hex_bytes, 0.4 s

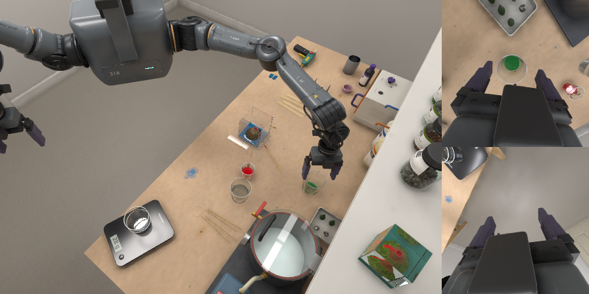R -562 655 447, 0 100 0, -97 0 -24, 94. L 365 899 479, 0 97 -26, -100 0 1, 94. Base. Camera 1032, 1 83 56, 100 -1 0

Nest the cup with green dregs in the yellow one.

8008008008008008000007EC7EA836800800800000800800800
